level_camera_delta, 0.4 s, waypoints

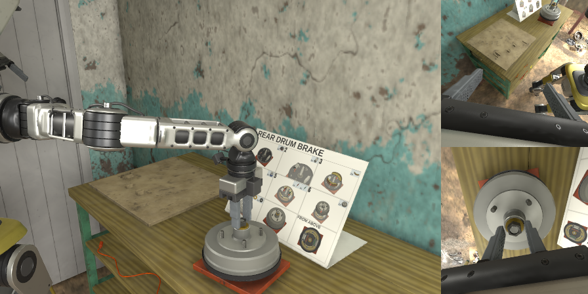R 41 488 853, 0 100 0, 62 0 79, 35. L -728 241 1389, 74 64 -20, -33 9 -94, 110. Base. Camera 631, -1 34 94, 100 2 0

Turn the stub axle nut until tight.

R500500500500498500493 L500500500
